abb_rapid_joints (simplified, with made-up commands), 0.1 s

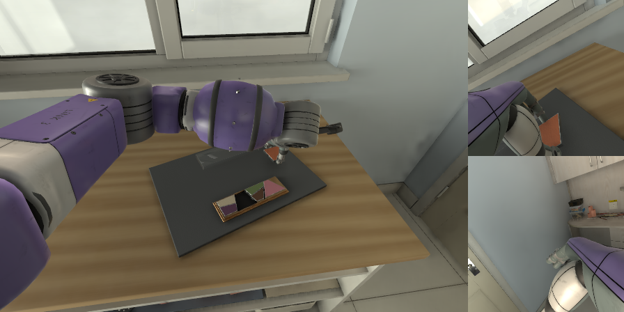R joints 61 130 12 138 -94 104 -15, 354 -408 436, 74 -30 -60, -38 -92 0, 96, tips 15 -12 123, 21 106 124, 4 106 125, -13 107 122. L joints 110 40 -90 99 35 -95 112, 616 219 59, 17 4 -99, -63 -77 -13, 26, tips 15 -18 125, 15 -74 125, 6 -44 67, -10 -41 60. Torso joints 325. Base. Head 35 42. Camera 182 48 452, 61 43 -67, 58 -82 0
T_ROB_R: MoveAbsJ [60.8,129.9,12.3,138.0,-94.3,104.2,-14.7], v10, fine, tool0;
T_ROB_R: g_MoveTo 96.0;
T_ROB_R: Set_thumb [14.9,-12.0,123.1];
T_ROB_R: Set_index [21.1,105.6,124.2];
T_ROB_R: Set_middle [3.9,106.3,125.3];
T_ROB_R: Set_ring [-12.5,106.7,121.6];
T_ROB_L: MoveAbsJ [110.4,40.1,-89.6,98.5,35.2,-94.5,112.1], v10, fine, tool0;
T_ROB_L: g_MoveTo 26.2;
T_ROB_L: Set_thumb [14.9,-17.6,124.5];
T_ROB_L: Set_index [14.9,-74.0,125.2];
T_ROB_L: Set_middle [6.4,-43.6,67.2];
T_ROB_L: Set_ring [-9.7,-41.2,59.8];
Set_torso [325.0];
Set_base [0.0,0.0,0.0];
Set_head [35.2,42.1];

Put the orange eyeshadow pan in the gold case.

T_ROB_R: MoveAbsJ [60.8,129.9,12.2,138.0,-94.3,104.2,-14.7], v10, fine, tool0;
T_ROB_L: MoveAbsJ [110.0,51.9,-93.9,114.5,23.4,-80.9,102.4], v800, fine, tool0;
T_ROB_L: g_MoveTo 11.3;
T_ROB_L: Set_thumb [15.6,-22.5,123.4];
T_ROB_L: Set_index [15.6,-68.9,124.6];
T_ROB_L: Set_middle [6.4,-43.6,67.1];
T_ROB_L: Set_ring [-9.7,-40.7,60.0];
